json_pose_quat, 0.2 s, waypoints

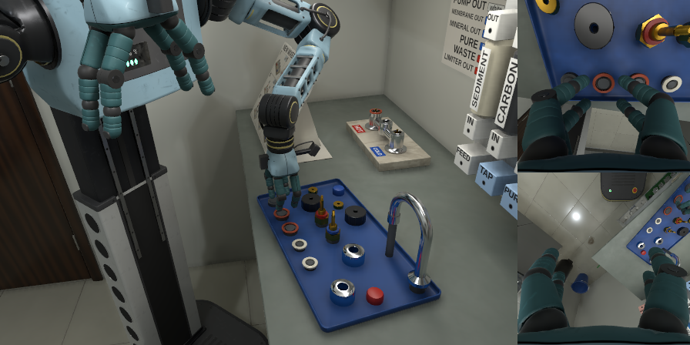R 366 -188 444, 0 0 -100, 0 100 0, 112, tips 19 -66 131, 19 66 131, -19 66 131, -19 -66 131. L 264 181 59, -1 0 -100, 80 -59 -1, 36, tips 19 26 131, 19 -26 131, -19 -26 131, -19 27 131. Base. Camera 717 -435 586, -56 66 -51, 79 61 -7
{"right": {"position": [0.366, -0.188, 0.444], "rotation": [0.001, 0.000, -1.000, 0.000], "gripper": 0.112, "thumb": [0.019, -0.066, 0.131], "index": [0.019, 0.066, 0.131], "middle": [-0.019, 0.066, 0.131], "ring": [-0.019, -0.066, 0.131]}, "left": {"position": [0.264, 0.181, 0.059], "rotation": [0.002, -0.893, -0.450, 0.003], "gripper": 0.036, "thumb": [0.019, 0.026, 0.131], "index": [0.019, -0.026, 0.131], "middle": [-0.019, -0.026, 0.131], "ring": [-0.019, 0.027, 0.131]}, "base": [0.000, 0.000, 0.000]}

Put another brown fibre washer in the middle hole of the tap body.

{"left": {"position": [0.262, 0.175, 0.056], "rotation": [0.000, -0.893, -0.450, 0.004], "middle": [-0.019, -0.027, 0.131], "ring": [-0.019, 0.026, 0.131]}}
